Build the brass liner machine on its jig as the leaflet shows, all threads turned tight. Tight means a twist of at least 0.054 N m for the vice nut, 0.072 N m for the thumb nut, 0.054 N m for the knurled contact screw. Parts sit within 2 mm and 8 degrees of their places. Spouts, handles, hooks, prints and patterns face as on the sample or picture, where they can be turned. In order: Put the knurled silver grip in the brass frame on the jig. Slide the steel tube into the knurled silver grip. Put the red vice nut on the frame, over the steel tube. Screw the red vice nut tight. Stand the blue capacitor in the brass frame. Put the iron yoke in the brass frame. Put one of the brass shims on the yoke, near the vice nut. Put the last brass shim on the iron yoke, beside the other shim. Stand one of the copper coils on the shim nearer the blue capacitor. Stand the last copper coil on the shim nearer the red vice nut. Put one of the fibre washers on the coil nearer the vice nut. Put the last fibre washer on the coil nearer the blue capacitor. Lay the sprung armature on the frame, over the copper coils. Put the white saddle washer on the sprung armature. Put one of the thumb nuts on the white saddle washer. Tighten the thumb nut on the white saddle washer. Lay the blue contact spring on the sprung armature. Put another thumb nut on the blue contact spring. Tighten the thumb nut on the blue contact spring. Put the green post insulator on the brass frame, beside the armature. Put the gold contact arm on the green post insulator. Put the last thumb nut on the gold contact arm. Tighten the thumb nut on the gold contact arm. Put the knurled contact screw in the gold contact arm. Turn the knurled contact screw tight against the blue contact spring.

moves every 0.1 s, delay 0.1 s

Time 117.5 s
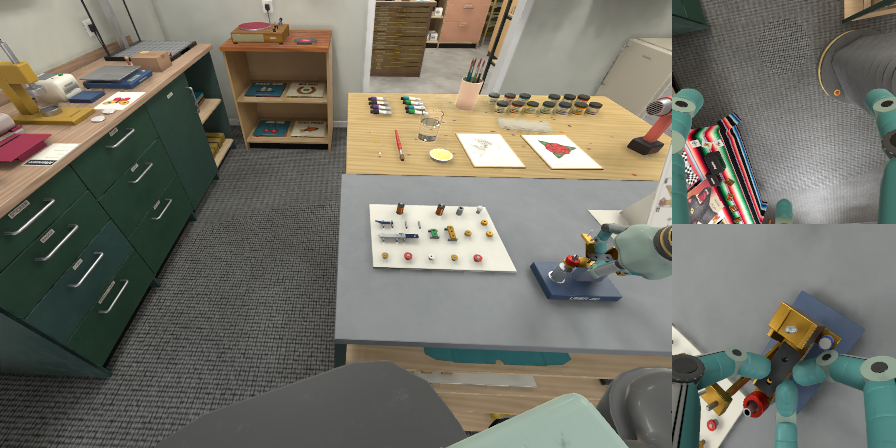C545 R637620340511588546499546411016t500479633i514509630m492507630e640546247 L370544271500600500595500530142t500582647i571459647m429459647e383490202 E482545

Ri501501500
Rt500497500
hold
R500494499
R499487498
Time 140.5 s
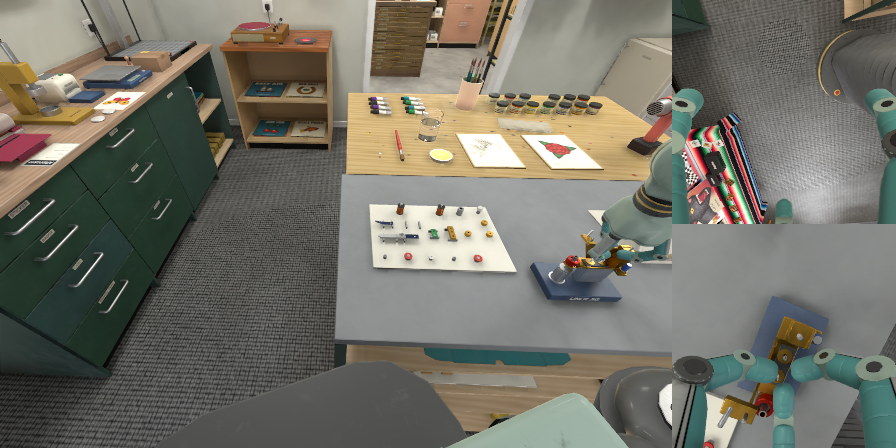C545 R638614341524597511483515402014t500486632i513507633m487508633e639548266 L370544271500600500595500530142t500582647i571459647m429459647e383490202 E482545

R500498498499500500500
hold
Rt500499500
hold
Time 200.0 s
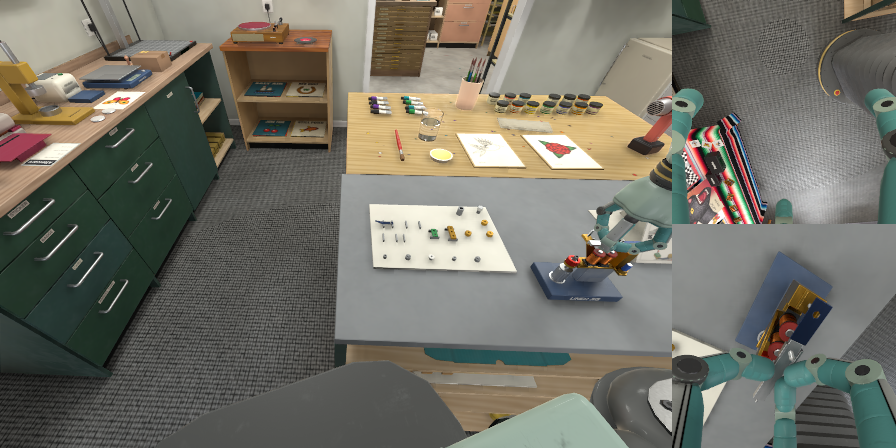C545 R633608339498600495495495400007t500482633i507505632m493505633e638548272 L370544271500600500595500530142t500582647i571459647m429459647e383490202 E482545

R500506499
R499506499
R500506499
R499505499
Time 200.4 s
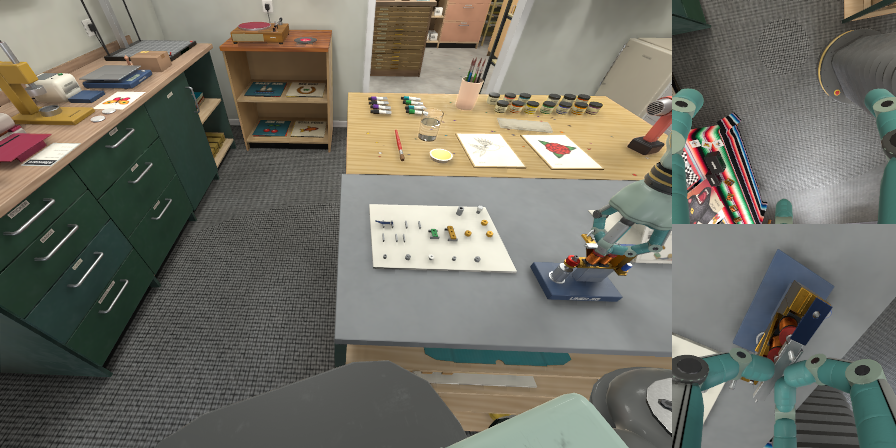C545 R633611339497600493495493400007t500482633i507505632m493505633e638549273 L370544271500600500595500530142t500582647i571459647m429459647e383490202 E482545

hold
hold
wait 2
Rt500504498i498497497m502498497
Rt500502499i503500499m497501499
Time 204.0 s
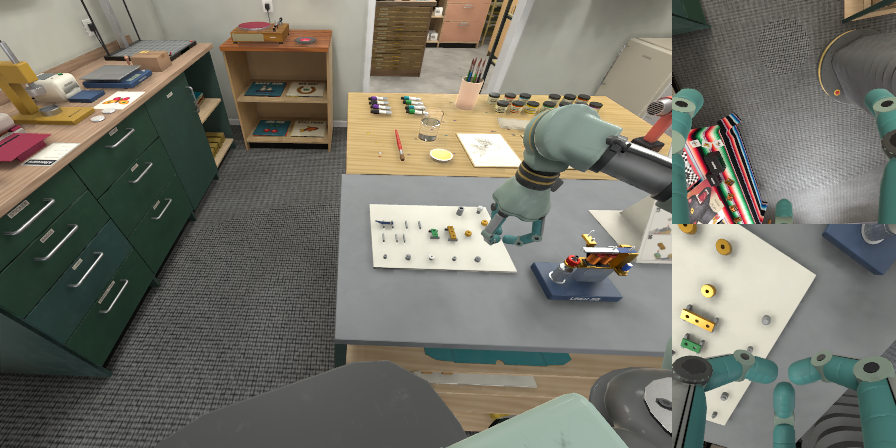C545 R581617352499600498495498400013t500485632i512507632m488507632e625564301 L370544271500600500595500530142t500582647i571459647m429459647e384490202 E482545

R443529513
R452528511
R463529508501500500500
R479525504
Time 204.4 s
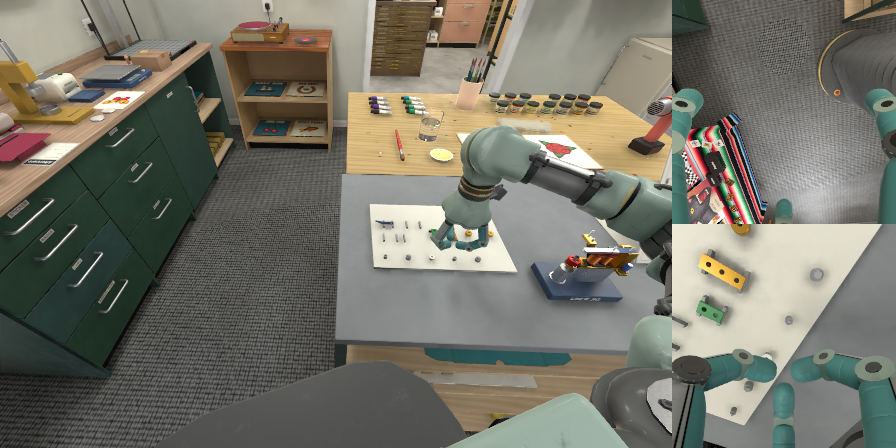C545 R564626356500600499495499400014t500484632i513508633m487507632e616571310 L370544271500600500595500530142t500582647i571459647m429459647e384490201 E482545

R491521501
R499512500
hold
hold
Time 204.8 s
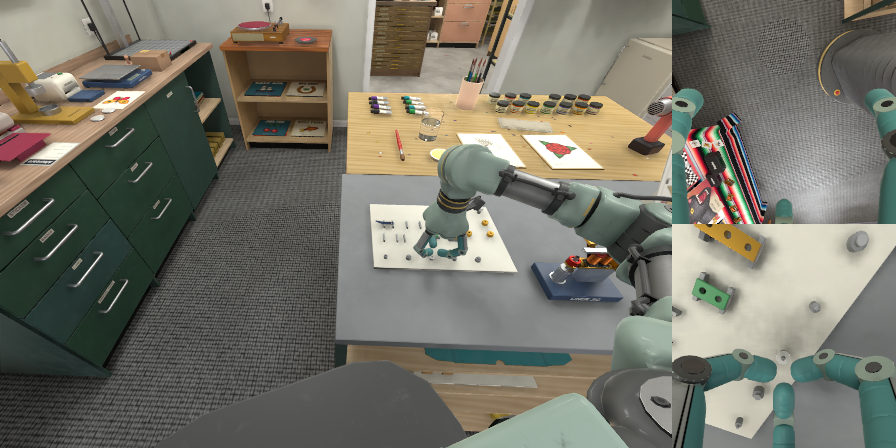C545 R558634358500600499495499400014t500484632i513508633m487507632e613576313 L370544271500600500595500530142t500582647i571459647m429459647e384490201 E482545

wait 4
R501499499
hold
R501499499
hold
hold
R502498500498500505500
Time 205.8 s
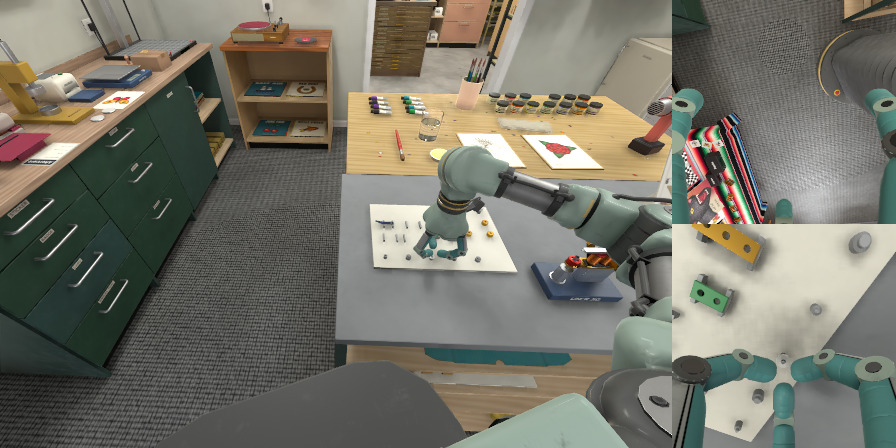C545 R559635358500600500495500400014t500484632i513508633m487507632e613576313 L370544271500600500595500530142t500582647i571459647m429459647e384490201 E482545

R503498501495500511500
R507498502490500519500
R508498503486500524500
R509498504486500526500
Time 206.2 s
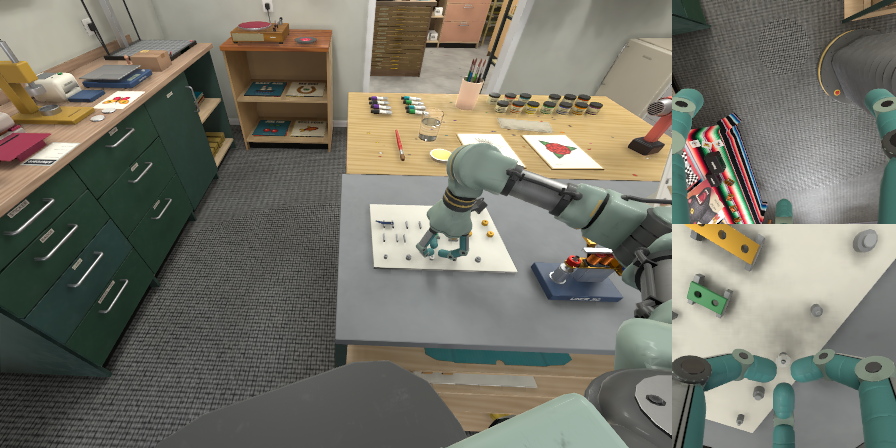C545 R559635358490599494496494400014t500484632i513508633m487507632e615576311 L370544271500600500595500530142t500582647i571459647m429459647e384490201 E482545

R507498504487500524500
R504498502491500518500
R503498501493500513500
R501498500
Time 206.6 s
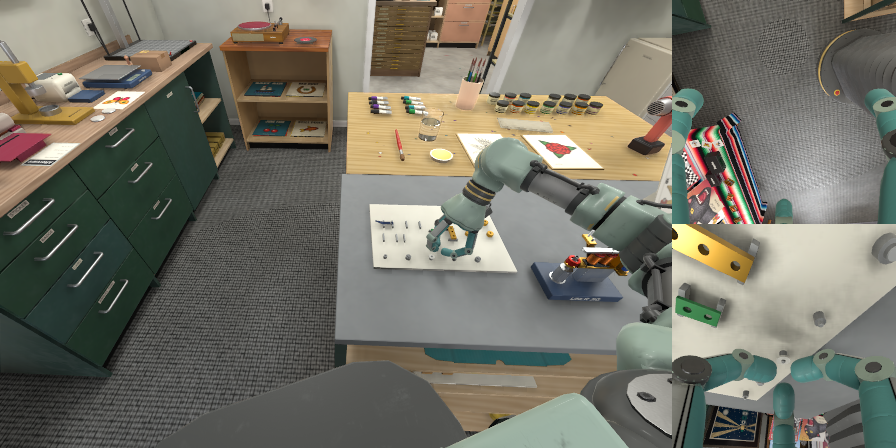C545 R561634359461589478500476403014t500484632i513508633m487507632e616578309 L370544271500600500595500530142t500582647i571459647m429459647e384490201 E482545

hold
hold
hold
hold
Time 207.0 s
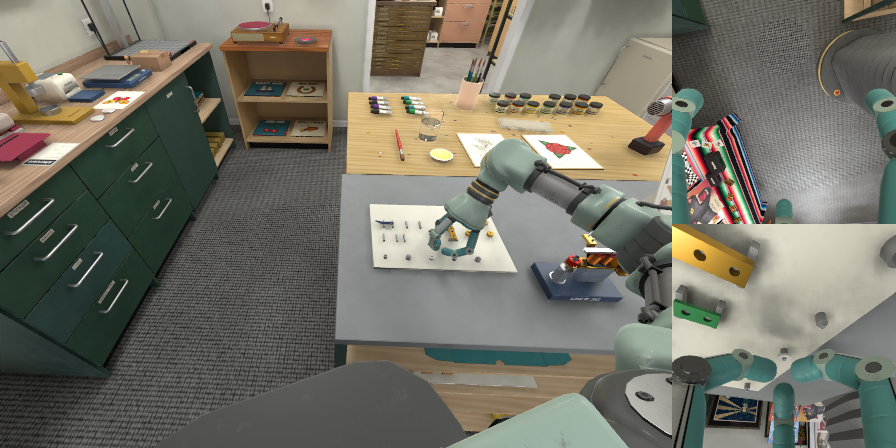C545 R561634359457587476501474403014t500484632i513508633m487507632e615578309 L370544271500600500595500530142t500582647i571459647m429459647e384490201 E482545

R499499498503500495500
R497499497506500490500
R494499495510500481500
R492499494513500476500
R491499494515500474500
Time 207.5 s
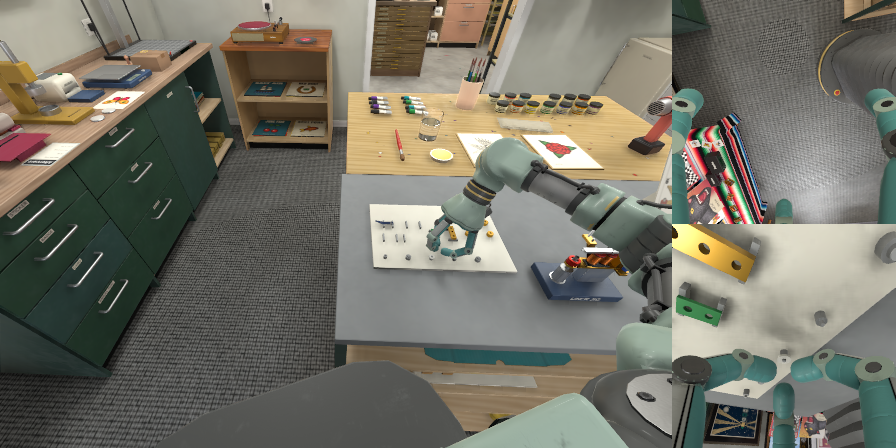C545 R560634359466592481499480402014t500484632i513508633m487507632e616577309 L370544271500600500595500530142t500582647i571459647m429459647e384490201 E482545

R492499495514500477500
R494499496511500482500
R496499497507500488500
R498499498504500493500
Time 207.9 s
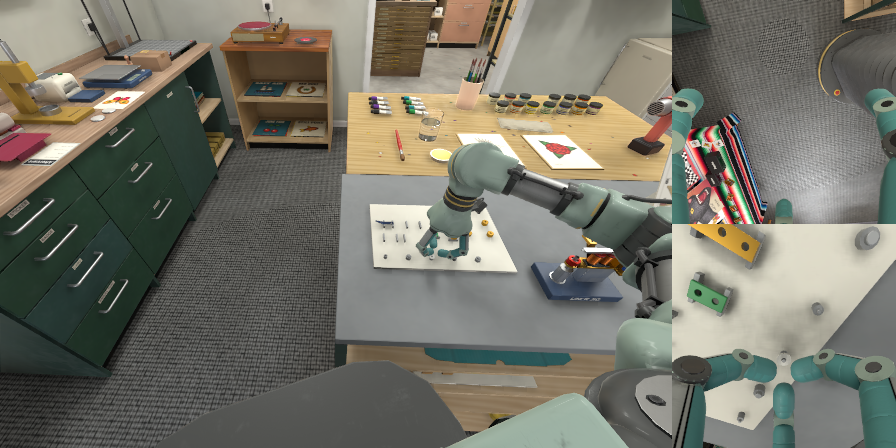C545 R559635358494600497495496400014t500484632i513508633m487507632e614576312 L370544271500600500595500530142t500582647i571459647m429459647e384490202 E482545

hold
hold
hold
R501499499
R501501499
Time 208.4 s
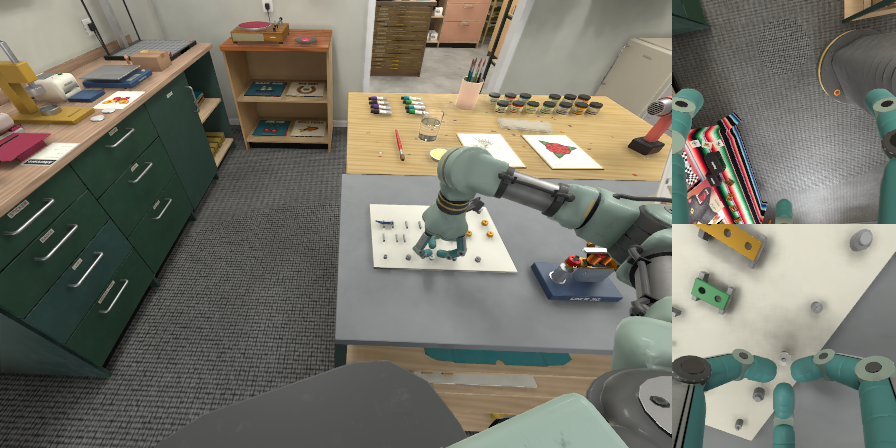C545 R558635358500600500495500400014t500484632i513508633m487507632e613576313 L370544271500600500595500530142t500582647i571459647m429459647e384490201 E482545

R502504499
R501506499
R501506499
R500506499
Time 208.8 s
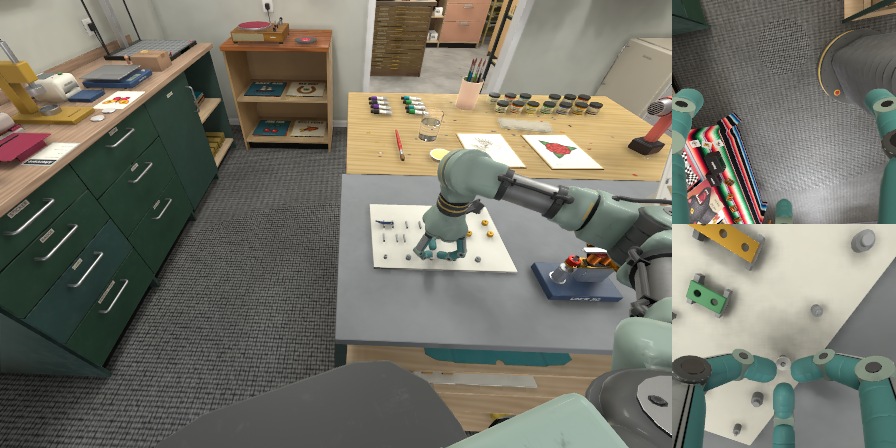C545 R558637358500600500495500400014t500484632i513508633m487507632e613577313 L370544271500600500595500530142t500582647i571459647m429459647e384490201 E482545

R501506499
R500506499
R500505499
R500503499
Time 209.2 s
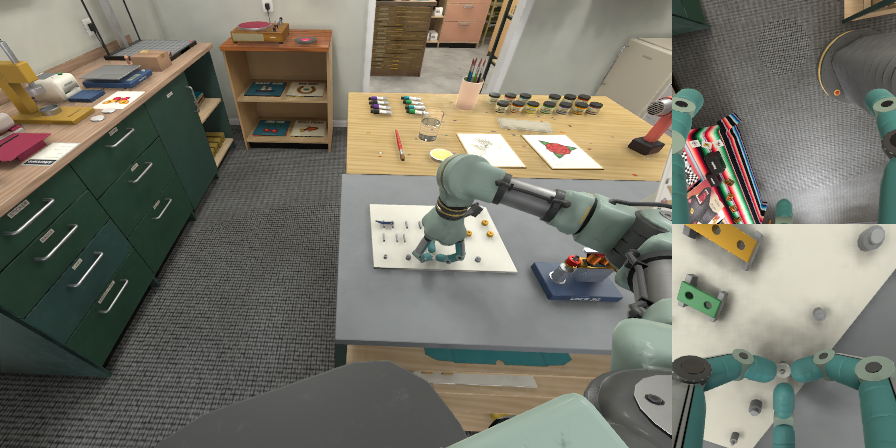C545 R559639358500600500495500400014t500484632i513508633m487507632e613578312 L370544271500600500595500530142t500582647i571459647m429459647e384490201 E482545

hold
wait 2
R500499499t500505500i495497500m504498500
hold
Rt500505500m504498500
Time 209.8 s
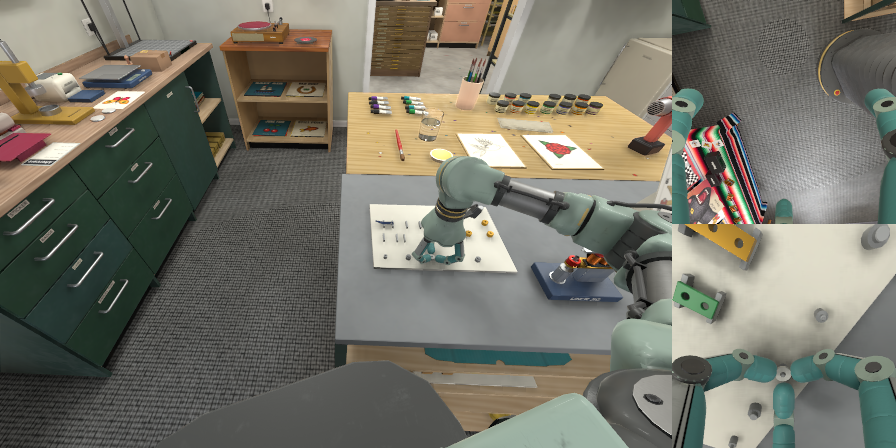C545 R559640358500600500495500400013t500485633i512507633m488507632e612578312 L370544271500600500595500530142t500582647i571459647m429459647e384490201 E482545

Rt500499500i499500499m504498500
Rt500501498i497498497m502499498
Rt500504497i494497495m505497496
Rt500503498i496497497m502499497
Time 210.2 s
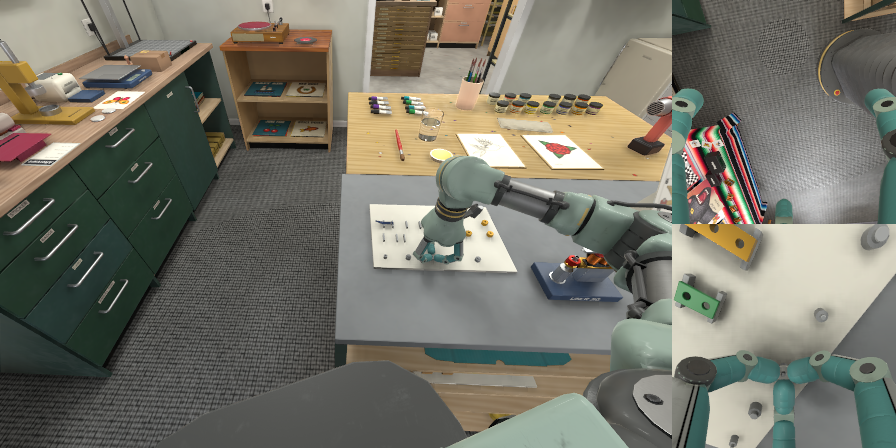C545 R558639358500600500495500400008t500487633i510506633m491505633e612578312 L370544271500600500595500530142t500582647i571459647m429459647e384490202 E482545

Ri496497498
Rm503498498
Rt500504498
Ri495496497m504498497
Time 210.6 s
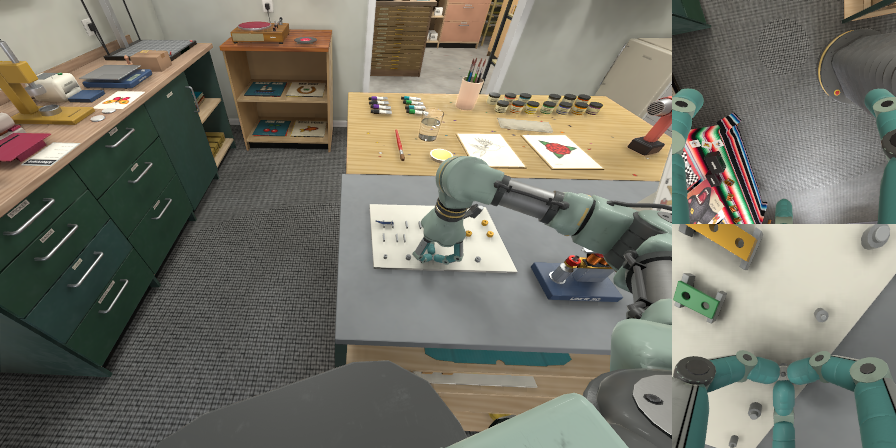C545 R558640358500600500495500400008t500487633i510506633m490505632e612578312 L370544271500600500595500530142t500582647i571459647m429459647e384490202 E482545

hold
R501494499
R501484499
R507471498i496496497
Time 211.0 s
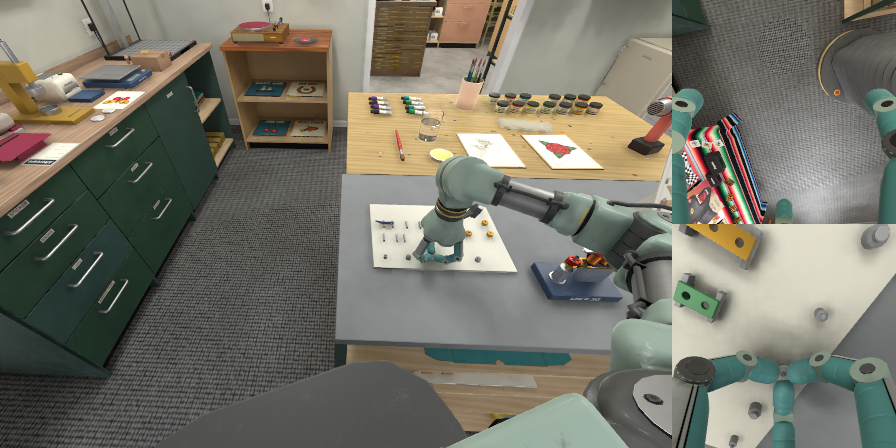C545 R558639358500600500495500400008t500487633i510506633m490505632e612578312 L370544271500600500595500530142t500582647i571459647m429459647e384490202 E482545

R520461495t500503498i497497498m503499498
R536457491
R550460488m503498498
R557465487i496498497
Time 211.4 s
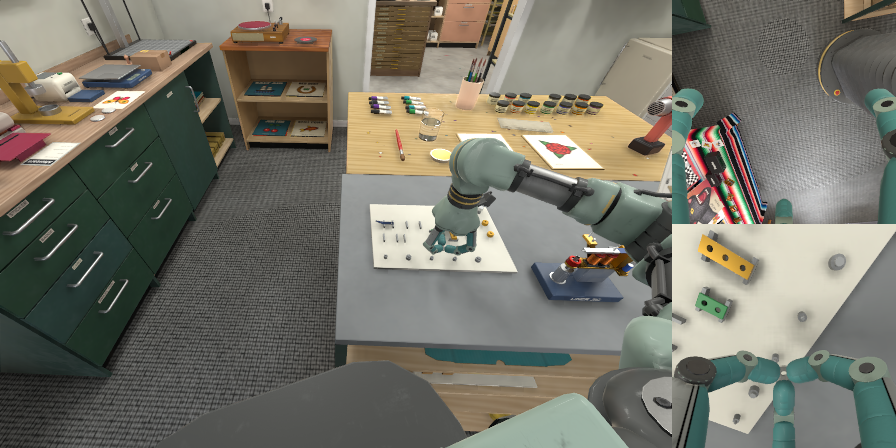C545 R564628356500600500495500400008t500487633i510505633m490506632e617572309 L370544271500600500595500530142t500582647i571459647m429459647e384490201 E482545

R560469487
R559470487
R559470486
R559470486
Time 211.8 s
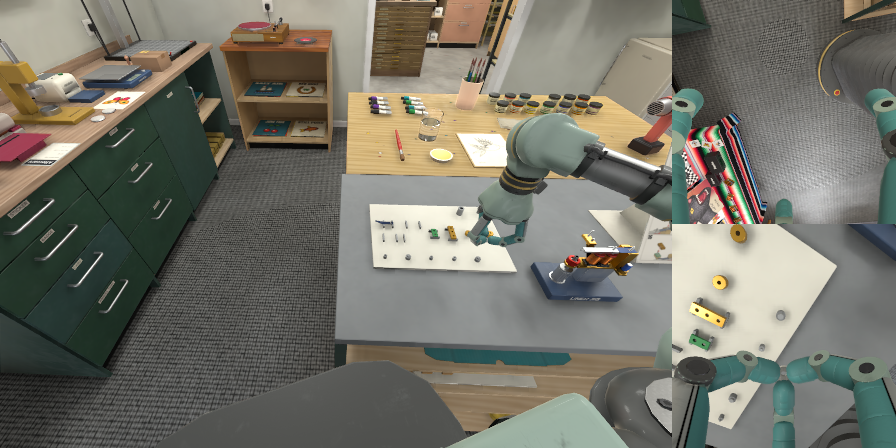C545 R586616352500600500495500400008t500488633i510505633m490506632e630560294 L370544271500600500595500530142t500582647i571459647m429459647e384490202 E482545

R560472486
R562476485
R563480485
R564484485
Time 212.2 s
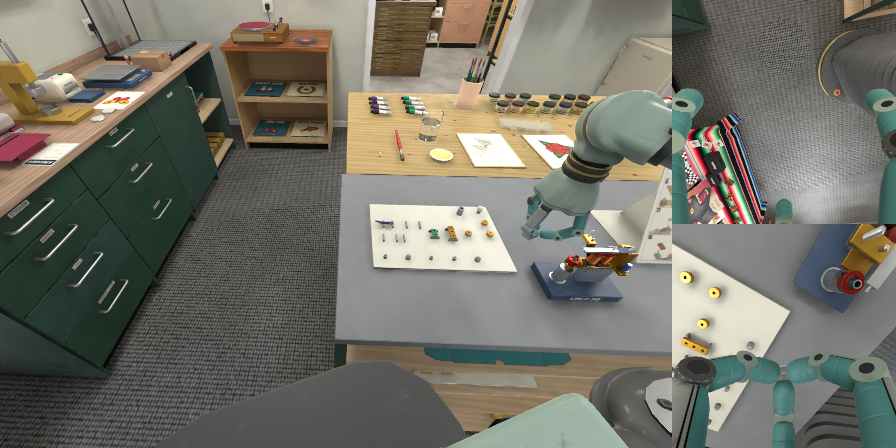C545 R605608348500600500495500400008t500488633i510505633m490506632e634554284 L370544271500600500595500530142t500582647i571459647m429459647e384490202 E482545

R565486485
R565486485
R565486485
R559490487
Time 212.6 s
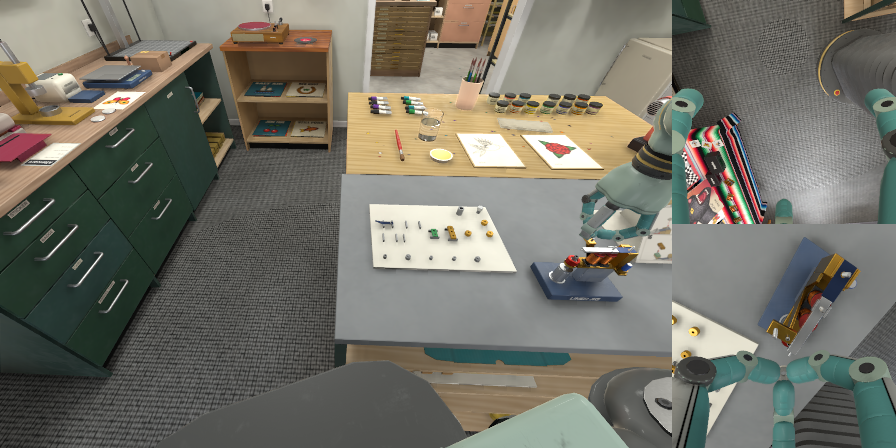C545 R627603343500600500495500400008t500488633i510505633m490506632e638548273 L370544271500600500595500530142t500582647i571459647m429459647e384490202 E482545

R550501490
R535511495
R519517500
R507515502
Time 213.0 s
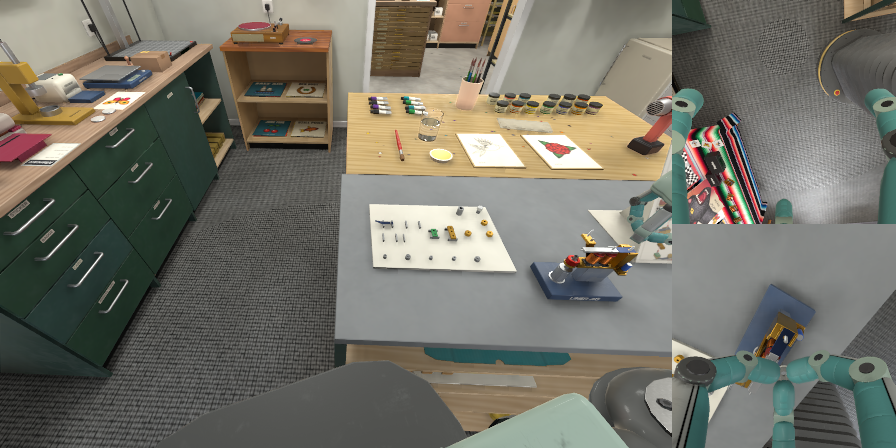C545 R646603339499600500495500400008t500488633i510505633m490506632e638546270 L370544271500600500595500530142t500582647i571459647m429459647e383490202 E482545

R500509502
hold
hold
hold
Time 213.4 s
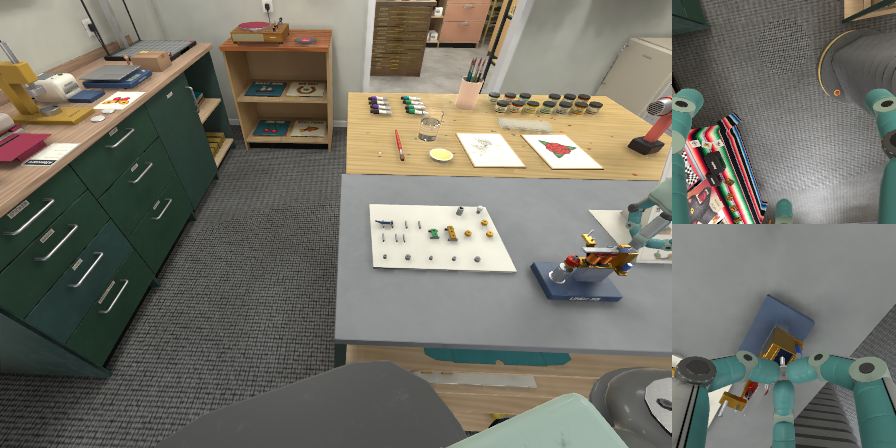C545 R647607340500600500495500400008t500488633i510505633m490506632e638547270 L370544271500600500595500530142t500582647i571459647m429459647e383490202 E482545

hold
hold
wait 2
R498499499
hold
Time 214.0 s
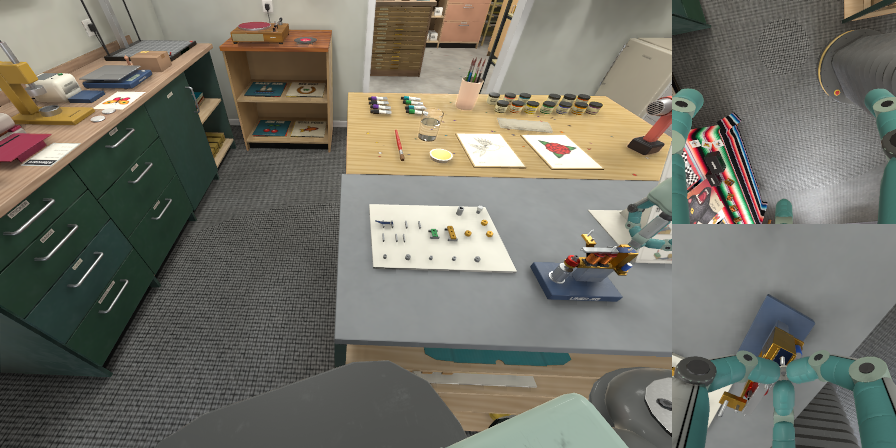C545 R647607340500600500495500400008t500488633i510505633m490506632e638547270 L370544271500600500595500530142t500582647i571459647m429459647e383490202 E482545

hold
R499498498
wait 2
R500500499t500502499i496499498
R500503499
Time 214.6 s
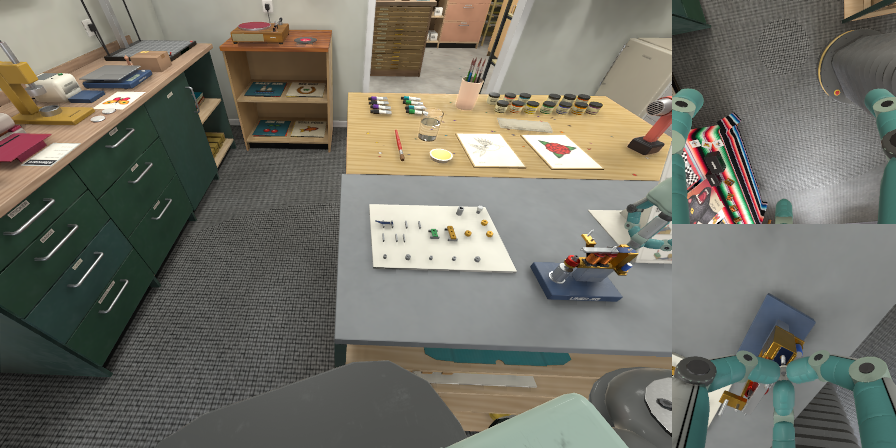C545 R647607340500600500495500400008t500488633i510505633m490506632e638547270 L370544271500600500595500530142t500582647i571459647m429459647e383490202 E482545

R500505499
R499506499
R499506499
R499506499
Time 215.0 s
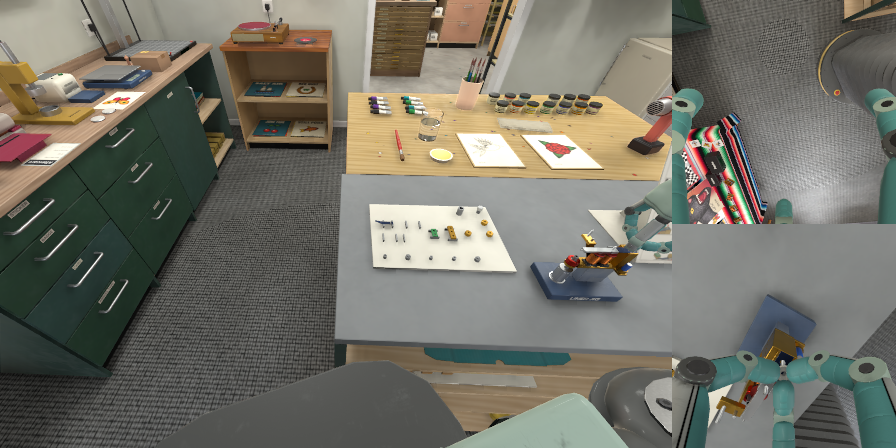C545 R647609340500600500495500400008t500487633i510505633m490506632e638547270 L370544271500600500595500530142t500582647i571459647m429459647e383490202 E482545

R499506498
R499505498
R499502498500500500500
hold
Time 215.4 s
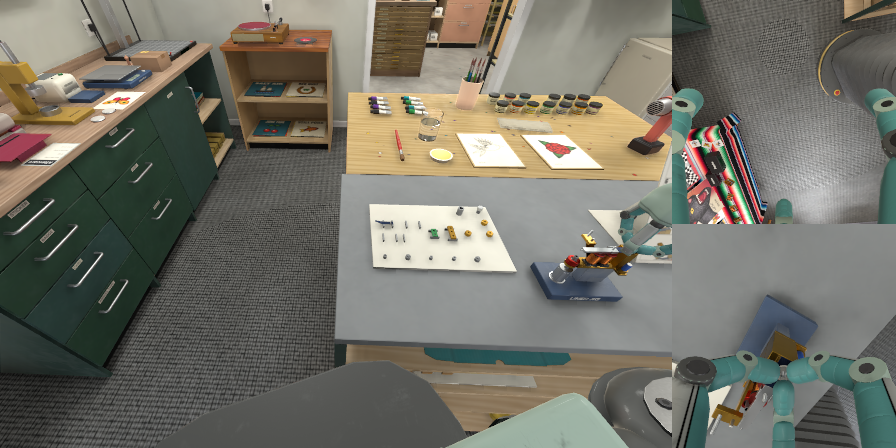C545 R647611340500600500495500400008t500487633i510506633m490505632e638547270 L370544271500600500595500530142t500582647i571459647m429459647e383490202 E482545

hold
Rt500502499i498499498m502498498
Rt500501500i499500500m501500500
Rt500499500i501500500m499501500
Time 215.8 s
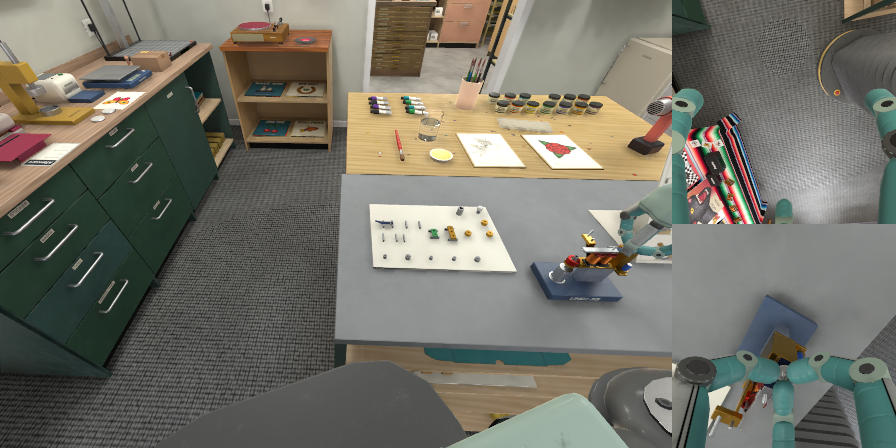C545 R647612340500600500495500400008t500487633i510506633m490505632e638547270 L370544271500600500595500530142t500582647i571459647m429459647e383490202 E482545

Rt500497500i502501500m498502500
Ri503501500m497502500
Ri503502500
hold
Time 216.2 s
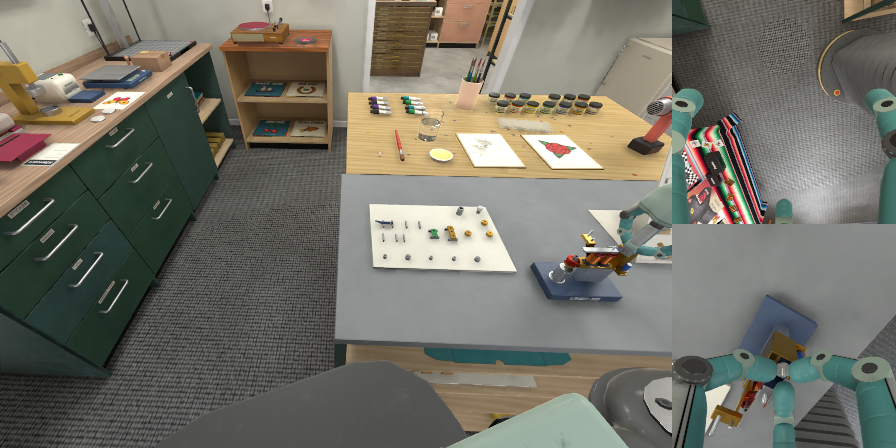C545 R647612340500600500495500400014t500484633i513507633m487507632e638547270 L370544271500600500595500530142t500582647i571459647m429459647e383490202 E482545

Rt500500499
R500496499i500500499
R500488499
R500480499
R499475499
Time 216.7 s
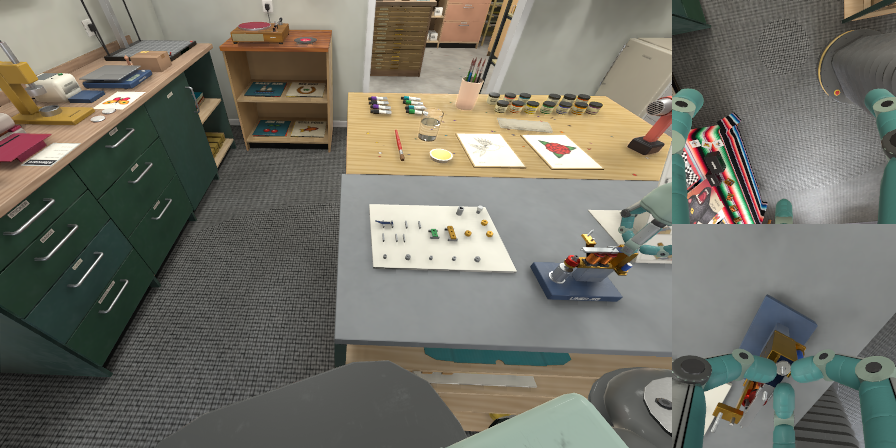C545 R647610340500600500495500400014t500484632i513508633m487507632e638547270 L370544271500600500595500530142t500582647i571459647m429459647e383490202 E482545

R499478499
R499485499
hold
hold
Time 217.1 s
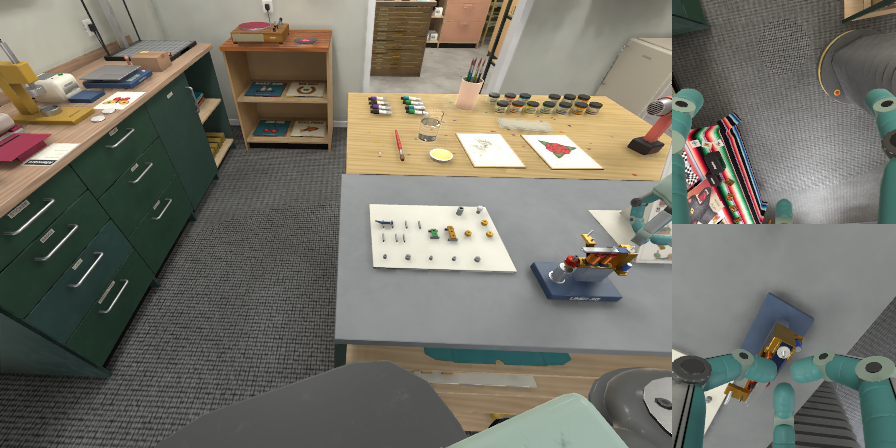C545 R647603340500600500495500400014t500484632i513508632m487507632e638546270 L370544271500600500595500530142t500582647i571459647m429459647e384490202 E482545

hold
R494499507500504500500t500498500i503501500m497502500
R487499516500508500500
R476498532500514500500m498501500
R468498543500519500500t500499500
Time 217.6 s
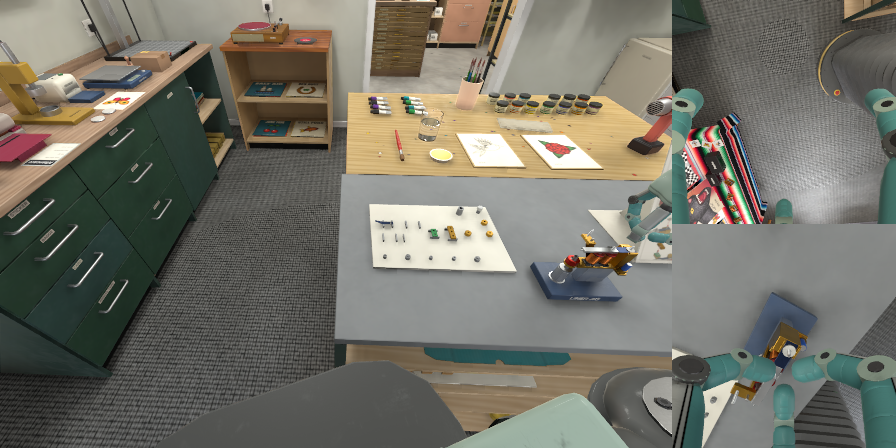C545 R644603344500600500490500401019t500483632i515508632m485509632e637549276 L370544271500600500595500530142t500582647i571459647m429459647e383490202 E482545

R461500550500523500500
R457504551500525500500e477527554
R454514544500526499500e476522547
R452523536500526499500e478517538
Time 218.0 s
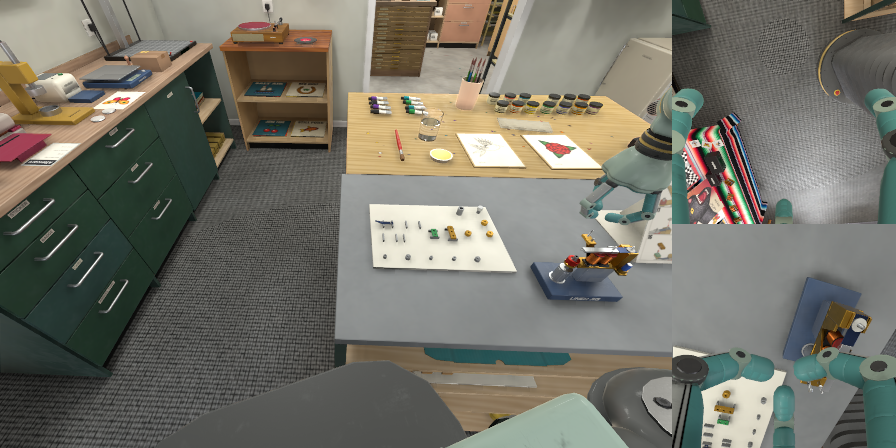C545 R634604359499600500467499406020t500482632i516509632m485509632e632556289 L370544271500600500595500530142t500582647i571459647m429459647e383490202 E482545

R451534526500525499500
R451539521501525500500
R451542518501524500500
R453542517501524500500
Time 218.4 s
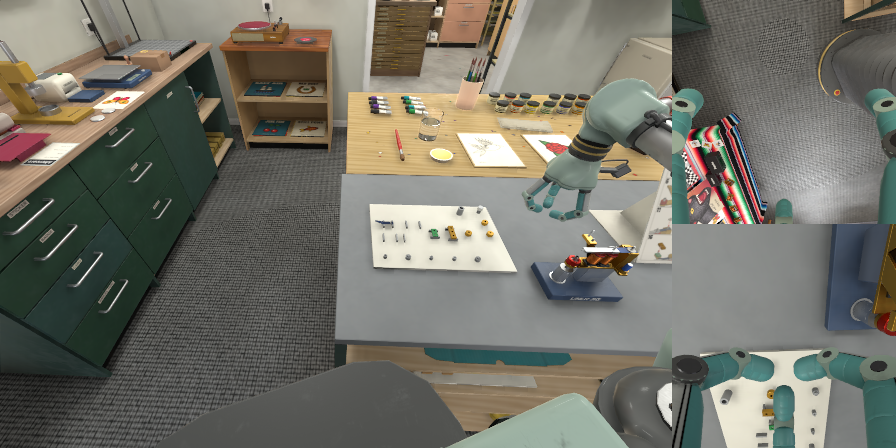C545 R617614370500600499440500420020t500482632i516509632m485509632e625562301 L370544271500600500595500530142t500582647i571459647m429459647e384490201 E482545

R460540514500519500500
R470536510500515500500
R483529505
R493521501
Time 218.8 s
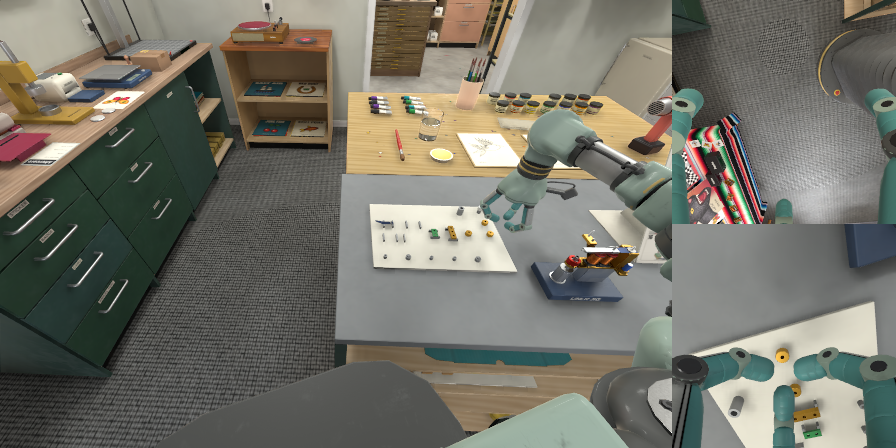C545 R603629376500600499423500437020t500482632i516509632m485509632e619569307 L370544271500600500595500530142t500582647i571459647m429459647e384490201 E482545

R499512499
hold
hold
hold
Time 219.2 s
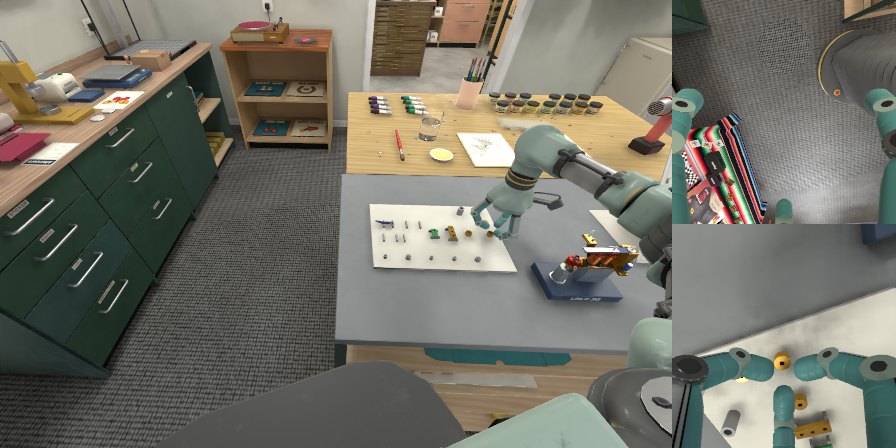C545 R601635376500600499421500439020t500482632i516509632m485509632e618571308 L370544271500600500595500530142t500582647i571459647m429459647e384490201 E482545

hold
R500501499
R501503499501500500500
R501505499
R501505499
R500505499
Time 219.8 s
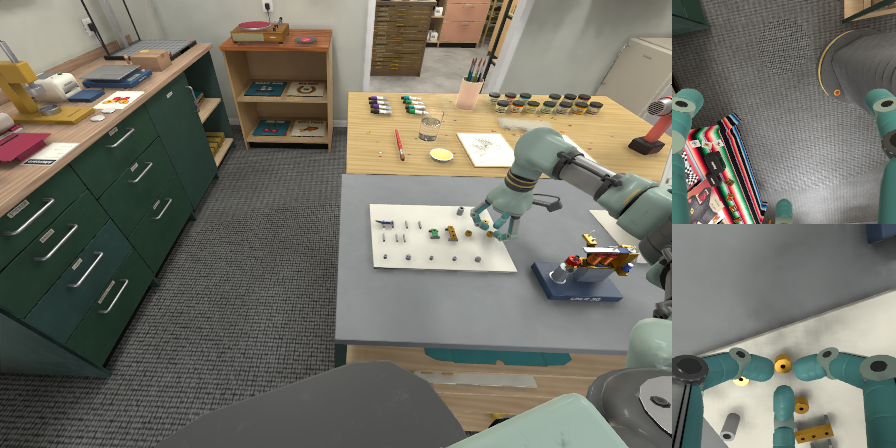C545 R601636377500600500421500439020t500482632i516509632m485509632e618572308 L370544271500600500595500530142t500582647i571459647m429459647e384490201 E482545

R500506499
R500506499
R500506499
hold
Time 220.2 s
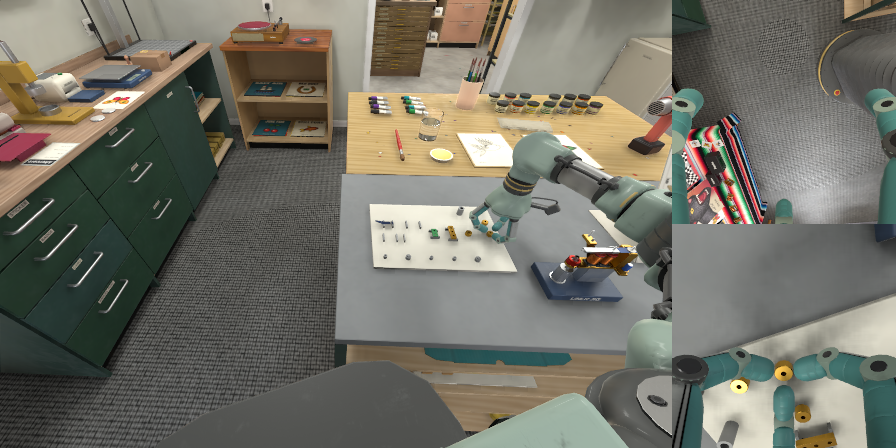C545 R601639377500600500421500439020t500482632i516509632m485509632e618573308 L370544271500600500595500530142t500582647i571459647m429459647e384490201 E482545

hold
hold
Rt500504500i496498500m503498500
Rt500505500m504498500
Ri496498500m504498500
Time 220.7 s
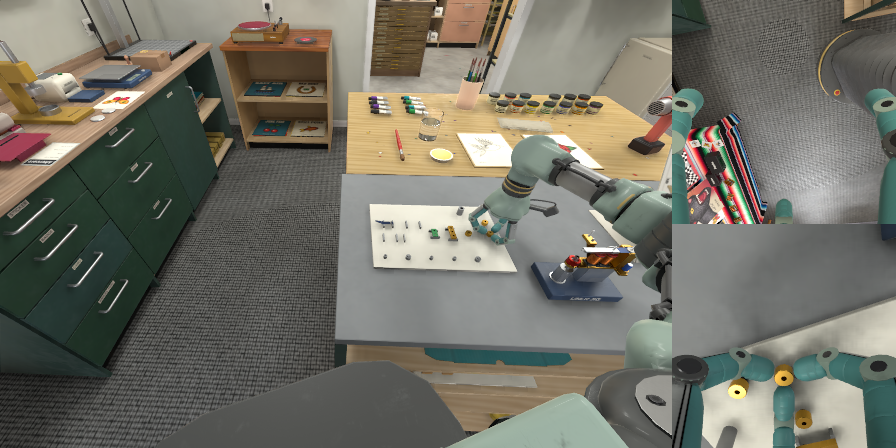C545 R601640377500600500421500439016t500484632i514508633m486508633e618573308 L370544271500600500595500530142t500582647i571459647m429459647e384490201 E482545

Rt500504500i496498500m504498500
Rt500500499i498499498m502499498
Rt500502498i495497496m504497496
hold
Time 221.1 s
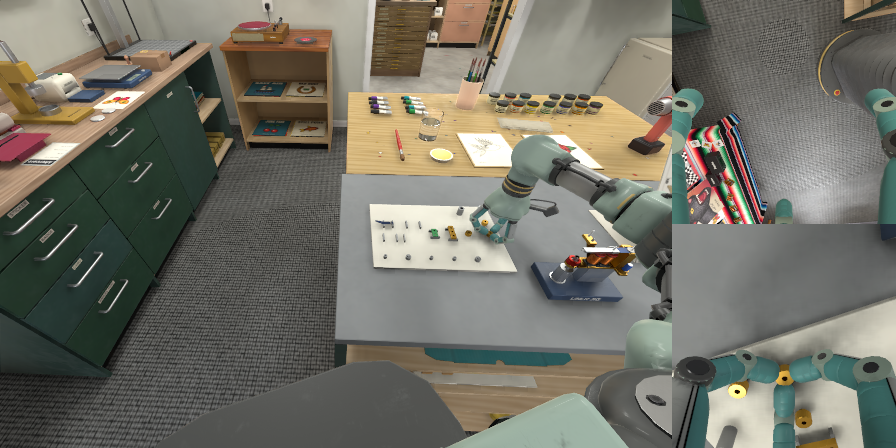C545 R601640377500600500421500439012t500486633i512507633m488507633e618573308 L370544271500600500595500530142t500582647i571459647m429459647e384490201 E482545

Ri496498497
Ri497499498m504499498
hold
hold
